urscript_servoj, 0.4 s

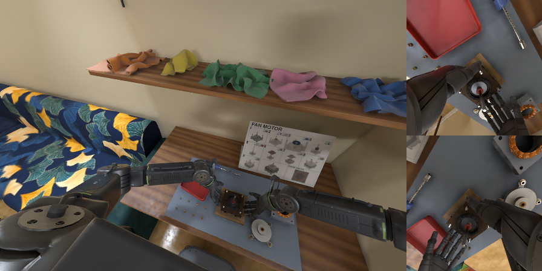R joints 72 45 -118 105 86 -26 143, 399 -63 123, -1 94 -35, 0 -35 -94, 24, tips 58 74 73, 27 108 93, 5 113 101, -17 109 94, -38 91 81. L joints 35 37 -71 103 63 -55 146, 399 -2 124, 1 -94 -35, 1 -35 94, 24, tips 58 -74 73, 26 -105 96, 5 -115 98, -17 -109 93, -37 -89 84. Torso joints 841. Base. Camera 130 26 753, 66 23 -71, 33 -94 0
servoj([1.2493, 0.7783, -2.0666, 1.8257, 1.4939, -0.4499, 2.4993]) # right
rq_move(179) # right
set_thumb([0.058, 0.074, 0.073]) # right
set_index([0.027, 0.108, 0.093]) # right
set_middle([0.005, 0.113, 0.101]) # right
set_ring([-0.017, 0.109, 0.094]) # right
set_little([-0.038, 0.091, 0.081]) # right
servoj([0.6159, 0.6435, -1.2442, 1.8024, 1.0998, -0.9555, 2.5464]) # left
rq_move(179) # left
set_thumb([0.058, -0.074, 0.073]) # left
set_index([0.026, -0.105, 0.096]) # left
set_middle([0.005, -0.115, 0.098]) # left
set_ring([-0.017, -0.109, 0.093]) # left
set_little([-0.037, -0.089, 0.084]) # left
set_torso([0.841])
set_base([0.000, 0.000, 0.0000])

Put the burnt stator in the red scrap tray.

servoj([1.2485, 0.7441, -2.0682, 1.8174, 1.4629, -0.4460, 2.5501]) # right
rq_move(178) # right
set_middle([0.005, 0.116, 0.098]) # right
servoj([0.6190, 0.6100, -1.2490, 1.7857, 1.0809, -0.9620, 2.5642]) # left
rq_move(178) # left
set_thumb([0.058, -0.073, 0.073]) # left
set_index([0.027, -0.108, 0.093]) # left
set_little([-0.038, -0.091, 0.082]) # left
